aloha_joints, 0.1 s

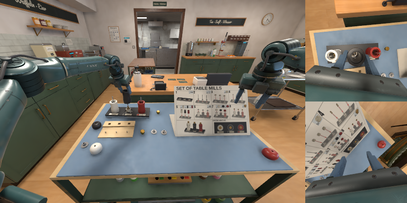R joints 114 41 -102 71 -82 93 50, 578 -303 1079, 16 -6 -98, -37 -93 0, 62. L joints 115 37 -119 63 -73 66 15, 657 313 1035, 39 -3 -92, -10 -99 -1, 49. Torso joints 359. Base. Camera 118 20 1310, 84 18 -51, 21 -98 0
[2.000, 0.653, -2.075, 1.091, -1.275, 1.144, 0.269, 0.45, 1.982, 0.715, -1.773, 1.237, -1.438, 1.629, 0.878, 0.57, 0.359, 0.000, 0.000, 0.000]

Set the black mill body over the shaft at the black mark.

[1.979, 0.643, -2.140, 1.142, -1.310, 1.066, 0.319, 0.36, 1.982, 0.716, -1.774, 1.238, -1.438, 1.628, 0.878, 0.57, 0.359, 0.000, 0.000, 0.000]
